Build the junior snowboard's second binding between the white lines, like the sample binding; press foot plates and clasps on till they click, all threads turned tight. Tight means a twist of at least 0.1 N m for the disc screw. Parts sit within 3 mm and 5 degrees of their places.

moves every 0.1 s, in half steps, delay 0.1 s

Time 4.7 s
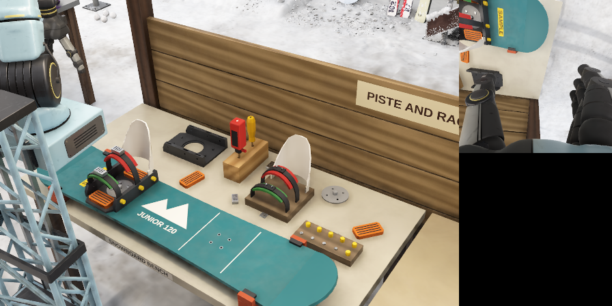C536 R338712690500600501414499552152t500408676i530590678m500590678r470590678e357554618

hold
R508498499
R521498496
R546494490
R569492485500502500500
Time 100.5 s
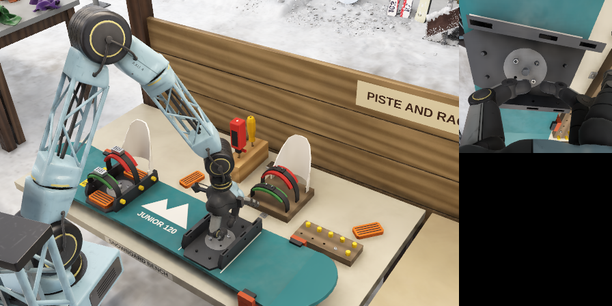C536 R480790552503600505556494583015t500480658i530624657m500518660r470625657e421623532

R470490525499554502500
R479496517499538502500
R490502510500520500500
R498504503
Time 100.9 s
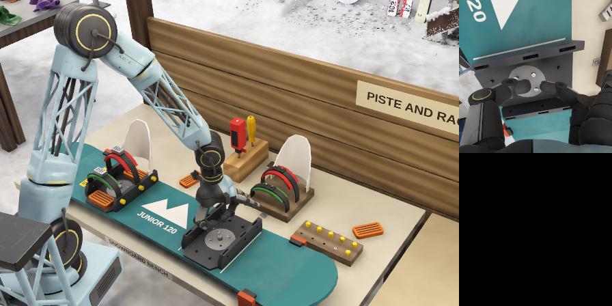C536 R475788556504600503580495560015t500480658i530624657m500518660r470625657e412622537

R500504500
hold
hold
hold
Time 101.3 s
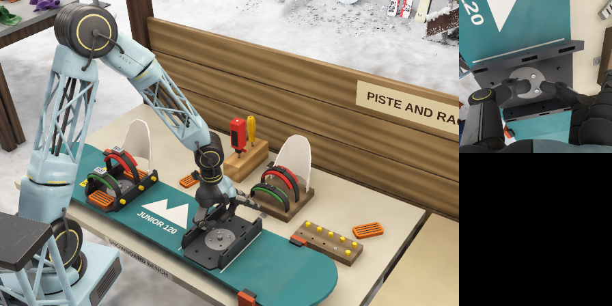C536 R475789556504600503581495559015t500480658i530624657m500518660r470625657e412623538

R500504500496502499500t500501500m500499500
R500512500491504498500
R500522503486506499500
R500528503482508497500
R499530502487506497500
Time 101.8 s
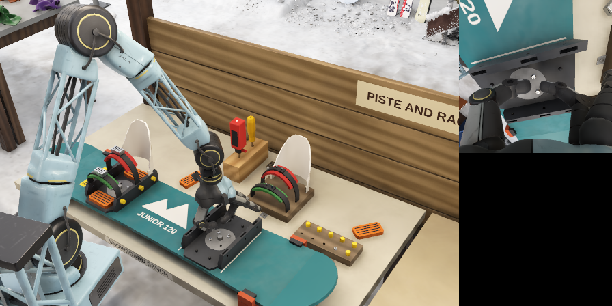C536 R475790556505600500582496558014t500480658i530624657m500517660r470625657e411625543

R497526500491504498500
R500520497
R501516498
R500512500
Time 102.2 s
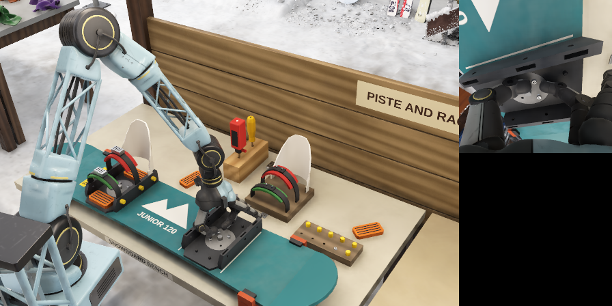C536 R475796556506599491584500554013t500481658i530624657m500517660r470625657e410630552

R501508498
hold
hold
R500504500t500499501
R500502500t500501500i500496503m500498500r500496503
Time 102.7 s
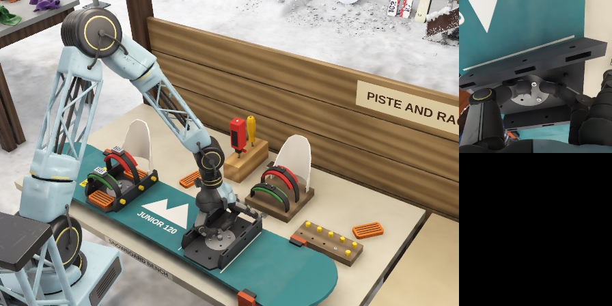C536 R475797556506599491584500554012t500481657i530624657m500517659r470625657e410631553

R500500500i500494505r500493506
Ri500493506r500493506
Rt500501500i500494505m500498500r500492506
Rt500501500i500493505r500492506
